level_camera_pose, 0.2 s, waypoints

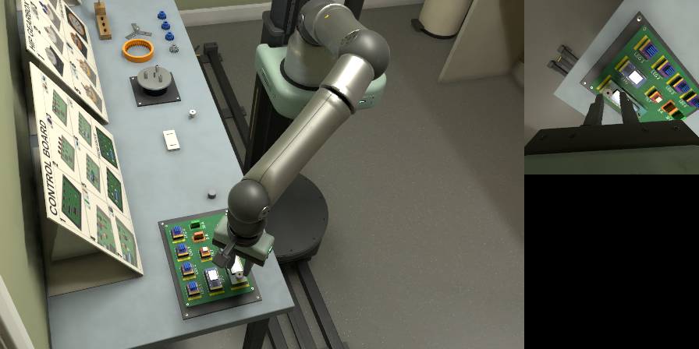R 68 1023 618, 0 100 0, -91 0 41, 26. Base. Camera 1087, 9 76 65, 99 -11 0
R517756404500600500409500541026 B500500500

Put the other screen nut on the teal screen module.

R514752414500600500403500526026
